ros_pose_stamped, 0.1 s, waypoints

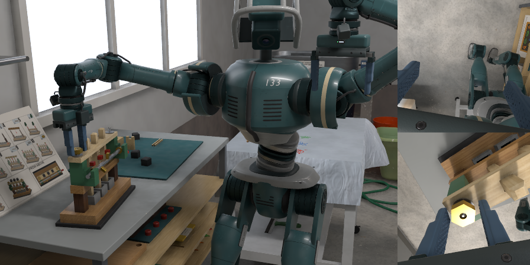R 484 -381 228, -1 1 -100, -100 -2 1, 39. L 299 297 419, 0 0 -100, 0 -100 0, 110. Base. Camera 1412 558 613, -83 -49 -26, -50 87 -2
right_pose: {position: {x: 0.4836, y: -0.3813, z: 0.2280}, orientation: {x: -0.715, y: 0.699, z: 0.008, w: 0.001}}
right_gripper: {position: 0.0389}
left_pose: {position: {x: 0.2992, y: 0.2972, z: 0.4193}, orientation: {x: 1.000, y: 0.000, z: 0.000, w: 0.000}}
left_gripper: {position: 0.1100}
base: {forward: 0.0000, left: 0.0000, turn_left: 0.000}

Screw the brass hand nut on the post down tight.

right_pose: {position: {x: 0.4843, y: -0.3807, z: 0.2276}, orientation: {x: -0.916, y: 0.401, z: 0.009, w: 0.003}}
left_pose: {position: {x: 0.2993, y: 0.2974, z: 0.4190}, orientation: {x: 1.000, y: 0.000, z: 0.000, w: 0.000}}
